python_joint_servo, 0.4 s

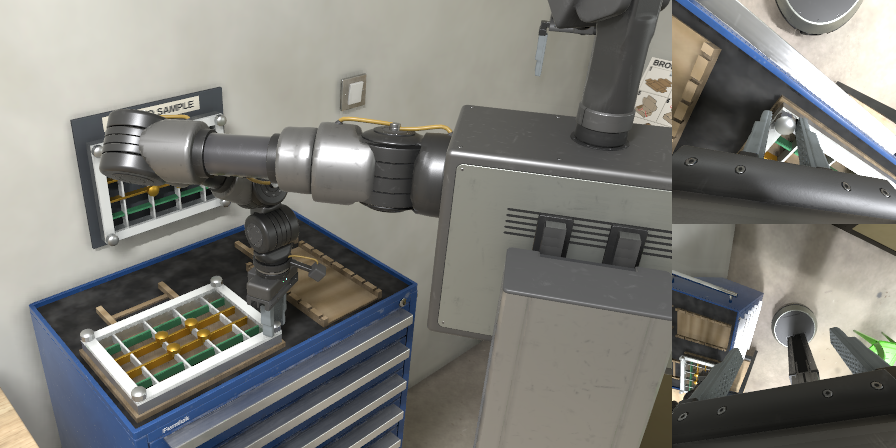R joints 143 -10 -117 69 -79 61 162, 489 11 497, 0 0 -100, 0 -100 0, 110. L joints 80 98 -118 138 -60 -27 -157, 185 482 47, 0 0 -100, -99 17 0, 31. Torso joints 932. Base. Camera -797 114 850, 85 22 -49, 26 -96 3
right.servo_j([2.495, -0.170, -2.036, 1.212, -1.381, 1.063, 2.832])
right.gripper.move(0.110)
left.servo_j([1.388, 1.703, -2.067, 2.400, -1.055, -0.464, -2.746])
left.gripper.move(0.031)
torso.move(0.932)
base.move(0.000, 0.000, 0.000)

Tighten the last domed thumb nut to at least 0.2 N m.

right.servo_j([2.498, -0.172, -2.039, 1.209, -1.382, 1.068, 2.828])
left.servo_j([1.398, 1.706, -2.071, 2.403, -1.063, -0.460, -1.881])
torso.move(0.931)
